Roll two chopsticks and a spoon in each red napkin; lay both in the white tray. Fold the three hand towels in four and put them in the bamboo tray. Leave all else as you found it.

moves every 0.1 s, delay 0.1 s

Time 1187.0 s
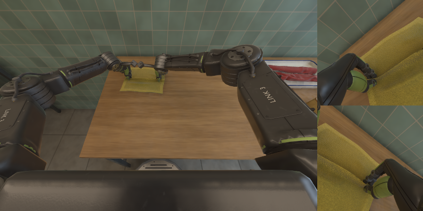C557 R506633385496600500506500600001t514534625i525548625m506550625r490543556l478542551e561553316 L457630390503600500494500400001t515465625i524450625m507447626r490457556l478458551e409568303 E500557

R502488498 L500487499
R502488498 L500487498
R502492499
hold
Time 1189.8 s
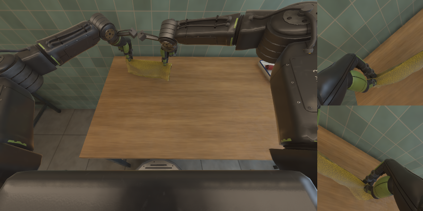C557 R515598379496600502518498598001t514534625i525548625m506551625r490543556l478542551e575530311 L468595390505600500482501402001t516465625i524450625m507448626r490457556l478458551e412553307 E500557

R525496489501508500500 L528496502501508500500
R526497489501508500500 L528497502502508500500
R526497489501508500500 L529497502502508499500
R526496490501508499500 L529497502502508499500
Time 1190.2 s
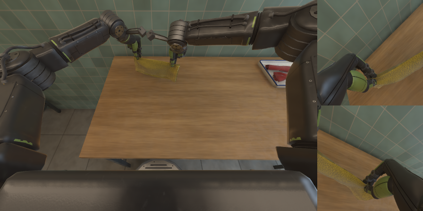C557 R525597376497600504528497596001t513534625i525548625m506551625r490543556l478542551e581528309 L478594391505600501472503404001t516464625i524450625m507448626r490457556l478458551e418553310 E500557

R525497490501508499500e513495494 L528497502501508500500
R523498490501508499500e512495494 L527497501501507500500
R521498490501507499500e512497494 L525498501502507500500
R520499490501506500500e512499494 L523499500502507499500
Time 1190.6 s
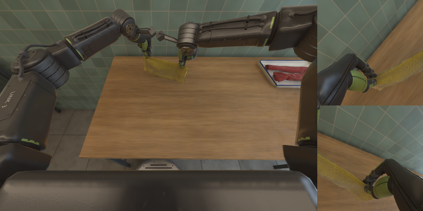C557 R536596371498600506541495591000t513534625i525548625m506551625r490543556l478542551e589526305 L492593393506600502459505409001t516464625i524450626m507448625r490457556l478458551e428554313 E500557

R519499491501507500500m499490495 L522499500502506499500
R518499491501507499500 L522498500502506499500
R517499491501506499500 L521499500501506499500
R516499491501506499500 L520500500501506500500
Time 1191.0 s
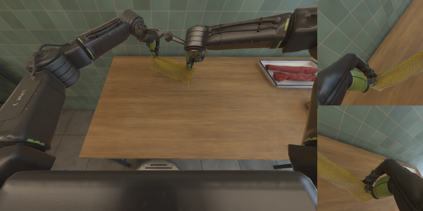C557 R544596368499600508549494587000t512534625i525548625m506551626r490543556l478542551e593525303 L502593393507600504451507413000t516464625i524450626m507448625r490457556l478458551e433554314 E500557

R516499492501506499500i496492497 L520499500502505500500
R516499492501505499500 L520499500502505499500
R516499491501505499500 L520500500501506499500
R515500492501506499500 L519500500501506499500
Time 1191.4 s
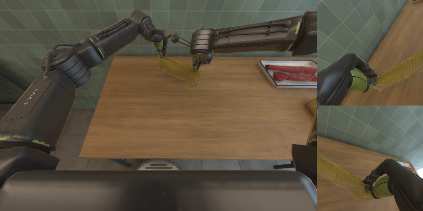C557 R551596365501600509556492583000t512534625i524548625m506551626r490543556l478542551e598525301 L511593394509600505444509418000t517464625i524450626m507448625r490457556l478458551e441555315 E500557

R514500492501506499500e504498496 L518500500502505499500e519499500
R513500492501505499500 L517500499502504499500
R512499492502505499500 L516499499501505499500
R512500493501505498500 L515500499501505499500
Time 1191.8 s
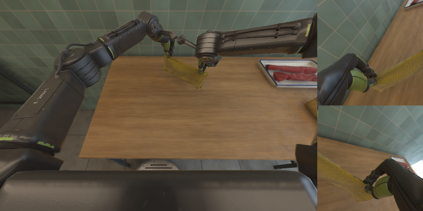C557 R558597361503599511563489577000t511534625i524548625m506551626r490543556l478542551e601525298 L521593394511599506437511423000t517464625i524449626m507448625r490457556l478458551e451555316 E500557

R512500493501505498500 L515500500502504499500
R511500493501504499500 L515501500502504499500e519497499
R510500493501504499500 L514501499501504499500e519495498
R508500494501504499500 L511499499501503499500
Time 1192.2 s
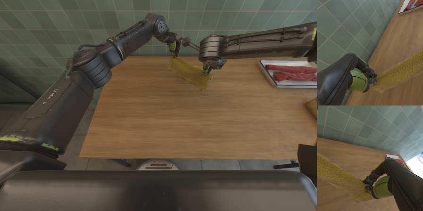C557 R563597359506599512568487573000t511534625i524548625m506551626r490543556l478542551e603525297 L528594394512599506432513428000t517464625i524449626m507448625r490457556l478458551e456555315 E500557

R504500496 L505499499
hold
hold
hold
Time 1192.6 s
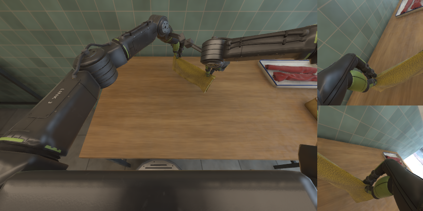C557 R565598358507599513570486570000t511534625i524548625m506551626r490543556l478542551e604526296 L532595394513599507430514430000t517464625i524449626m507448625r490457556l478458551e460555315 E500557

hold
hold
hold
R499501498 L497501499
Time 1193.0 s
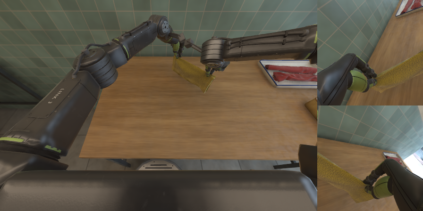C557 R565598358507599513570486570000t511534625i524548625m506551626r490543556l478542551e604526296 L532595394513599507430514430000t517464625i524449626m507448625r490457556l478458551e460555315 E500557

R499503498 L497503498
R499504499 L496504498
R499504499 L496505499500501501500
R498504498 L496505499
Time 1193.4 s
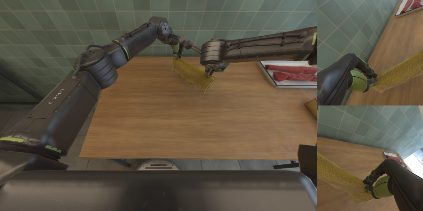C557 R565600358507599513570486570000t511534625i524548625m506551626r490543556l478542551e604527297 L531597394513599507430514430000t517464625i524449626m507448625r490457556l478458551e460556315 E500557

R498505498 L496504498
R498505498 L495503498
R498504498 L495504498
R497504498500500501500 L495504498
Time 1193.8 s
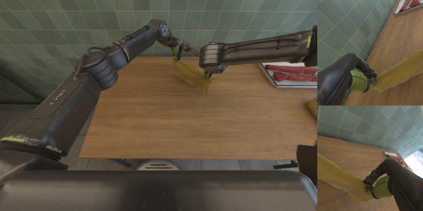C557 R565602358507599513570486570000t511534625i524548625m506551626r490543556l478542551e604528297 L531599394513599506429513431000t517464625i524449626m507448625r490457556l478458551e460557315 E500557

R497504498 L495504498
R497504497 L495504497
R497504497 L495504497
R497503497 L495504497501500500500
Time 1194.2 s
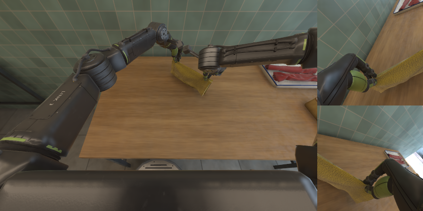C557 R564604357506599513570487570000t511534625i524548625m506551626r490543556l478542551e603529298 L530601393513599506429513431000t517464625i524449626m507448625r490457556l478458551e458558315 E500557

R497503497 L494503496
R496503497 L494502496
R496503496 L494502497
R495502496e495499503 L494502496
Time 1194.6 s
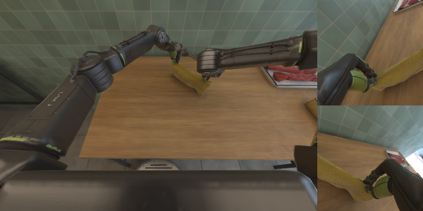C557 R563606356506599513570486570000t511534625i524548625m506551626r490543556l478542551e603530299 L529603392513599507429514431000t517464625i524449626m507448625r490457556l478458551e455560315 E500557

R495501495500500499500 L493501496
R495500495 L493501496
R495501495 L493501495501500499500
R495501495 L493501495
